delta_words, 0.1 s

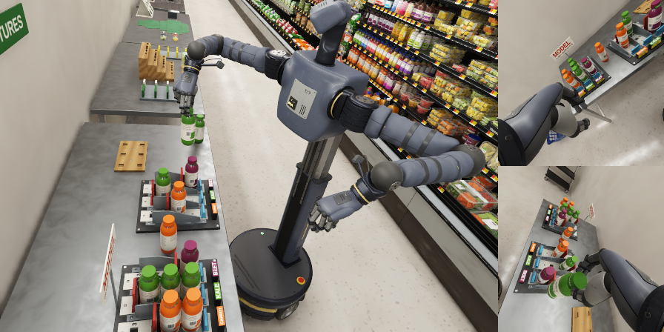R -147 561 1083, 0 100 0, -20 0 -98, 31, tips 15 23 124, 23 69 126, 6 68 125, -10 43 56, -22 42 51. L 302 603 589, 1 100 0, 99 -1 16, 18, tips 15 -30 124, 24 -64 125, 6 -63 125, -10 -41 66, -21 -39 59. Base. Camera 921, 9 59 80, 99 -16 0

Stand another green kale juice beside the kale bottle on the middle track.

R right 4 near 55 ccw 1 close 15t503531490i498483495m500485495r500500500l501500500 L right 0 tipaway 0 open 1t500501500i500500500m500500500r500500500l500500500
